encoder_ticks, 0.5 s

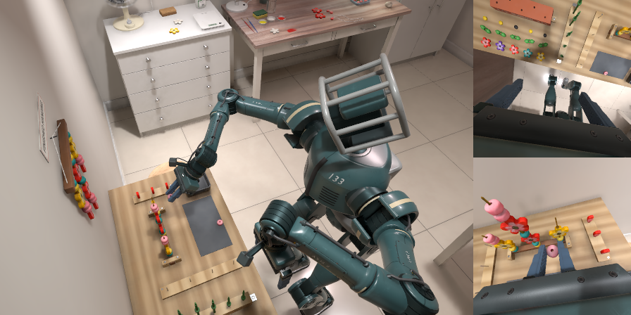R joints 80 56 -83 112 45 -67 -115, 570 -238 149, 70 0 -71, -2 -100 -1, 22. L joints 130 43 -98 95 121 -107 54, 416 206 369, 0 0 -100, 0 -100 0, 110. Torso joints 353. Base. Camera 633 484 1165, -27 -59 -76, -91 40 0
2953,2681,1105,3320,2557,1280,739,22,3524,2538,937,3124,3424,829,2666,110,353,0,0,2048

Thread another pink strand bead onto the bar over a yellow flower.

2989,2659,1125,3212,2622,1305,642,16,3524,2539,937,3124,3424,829,2666,110,353,0,0,2048
